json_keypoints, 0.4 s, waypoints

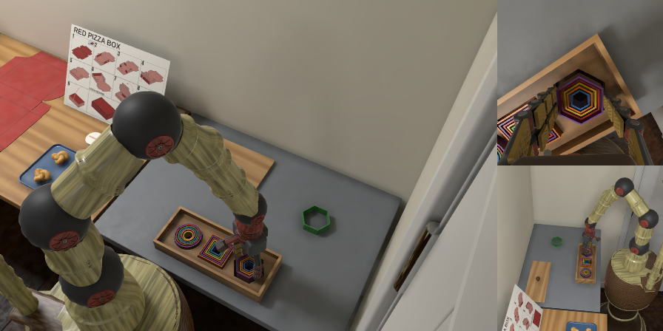R 312 -246 52, 0 0 -100, -63 -78 0, 69. Base. Camera -272 -452 1253, 59 21 -78, 34 -94 0
{"arm": {"points": [312.2, -246.0, 172.2, 340.2, -211.7, 52.1, 284.2, -281.0, 52.3]}, "base": [0.0, 0.0, 0.000]}

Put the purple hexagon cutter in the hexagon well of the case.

{"arm": {"points": [312.2, -246.1, 167.0, 338.8, -213.7, 46.9, 285.8, -279.2, 47.1]}, "base": [0.0, -0.1, 0.000]}
